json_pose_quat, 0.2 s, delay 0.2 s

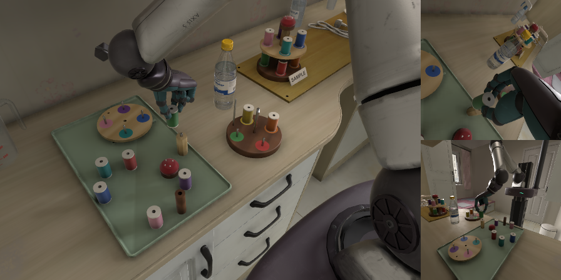R 564 -25 145, 0 0 -100, 40 -92 0, 20, tips 15 28 124, 24 64 125, 7 62 126, -10 42 56, -22 42 51. Base. Camera 80 247 613, 54 -43 -72, -61 -79 2
{"arm": {"position": [0.564, -0.025, 0.145], "rotation": [0.002, -0.979, -0.202, 0.000], "gripper": 0.020, "thumb": [0.015, 0.028, 0.124], "index": [0.024, 0.064, 0.125], "middle": [0.007, 0.062, 0.126], "ring": [-0.010, 0.042, 0.056], "little": [-0.022, 0.042, 0.051]}, "base": [0.000, 0.000, 0.000]}

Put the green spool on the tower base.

{"arm": {"position": [0.512, -0.134, 0.170], "rotation": [-0.002, -0.989, -0.151, 0.002], "gripper": 0.005, "thumb": [0.017, 0.045, 0.119], "index": [0.023, 0.054, 0.122], "middle": [0.006, 0.055, 0.122], "little": [-0.021, 0.041, 0.051]}}
